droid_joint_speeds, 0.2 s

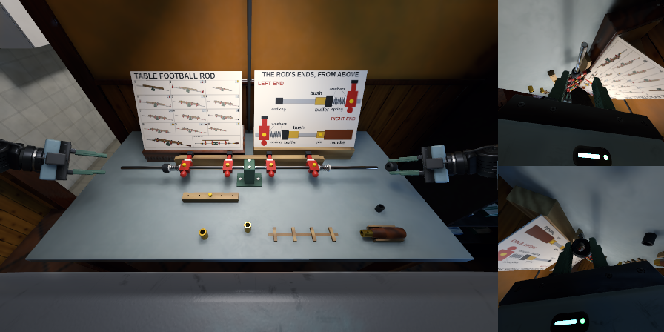R joints 90 71 -101 58 -22 65 36, 515 -513 1003, 43 70 -57, -80 0 -60, 31. L joints 93 78 -96 73 -30 62 46, 493 484 1041, 42 -71 -57, 81 0 59, 44. Torso joints 505. Base. Head 0 46. Camera 111 0 1431, 69 0 -72, 0 -100 0

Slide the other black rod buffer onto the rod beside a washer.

[-0.05, -0.07, 0.01, -0.10, 0.03, 0.02, -0.04, 1.00, 0.00, -0.01, 0.00, -0.01, 0.00, 0.00, 0.00, 0.60, 0.000, 0.000, 0.000, 0.00, 0.00, 0.00]
